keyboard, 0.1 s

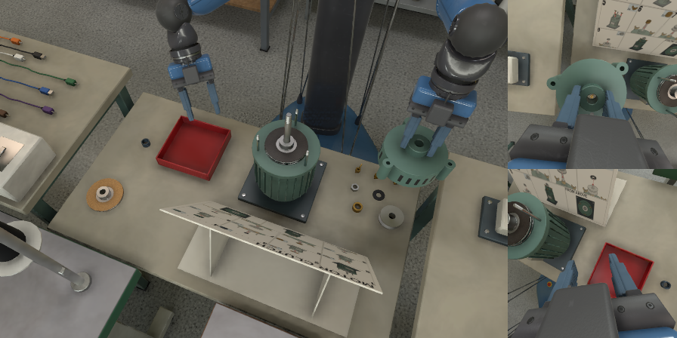R -139 706 572, 20 83 -52, -97 9 -23, 54. L 295 601 401, -11 97 -24, -91 0 41, 39. Base. Camera 914, -2 86 50, 100 3 0

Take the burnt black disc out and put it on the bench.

R> d22 r10 s6 k1 q4 j1 L> x10
